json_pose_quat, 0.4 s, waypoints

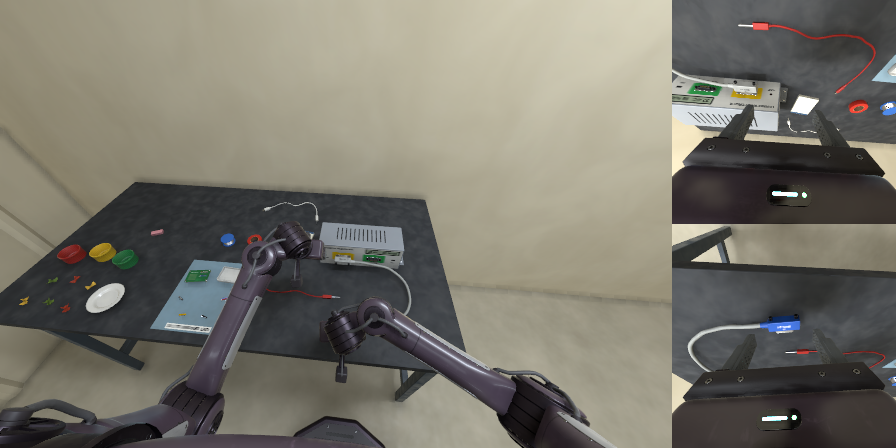R 394 22 74, 37 5 -93, -14 99 -1, 82. L 563 140 191, 48 -1 -88, 0 100 -1, 85. Base. Camera 135 9 764, 70 7 -71, 10 -99 0
{"right": {"position": [0.394, 0.022, 0.074], "rotation": [0.191, -0.070, 0.979, 0.010], "gripper": 0.082}, "left": {"position": [0.563, 0.140, 0.191], "rotation": [0.249, 0.000, 0.969, -0.003], "gripper": 0.085}, "base": [0.000, 0.000, 0.000]}

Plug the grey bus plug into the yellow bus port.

{"right": {"position": [0.415, 0.023, 0.025], "rotation": [0.186, -0.070, 0.980, 0.015]}, "left": {"rotation": [0.249, 0.000, 0.969, -0.002]}}
